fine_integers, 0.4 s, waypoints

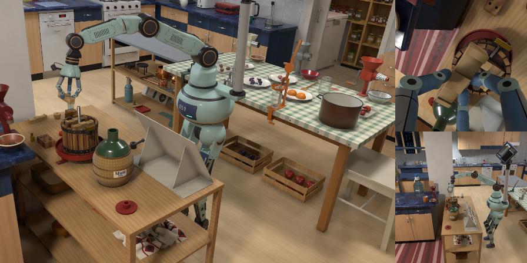R 704 -185 324, 25 8 -97, -97 2 -24, 26, tips 0 -24 147, 15 13 145, -15 13 144. Base. Camera 1536 1377 1021, -67 -60 -44, -69 72 8
70365,-18527,32370,-20472,20598,-1723,2639,0,-2447,14706,1478,1268,14456,-1497,1271,14412,0,0,0

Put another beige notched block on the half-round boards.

70642,-16827,24869,-20290,20558,-1975,1141,0,-1332,14291,1007,546,14142,-1074,623,14137,0,0,0
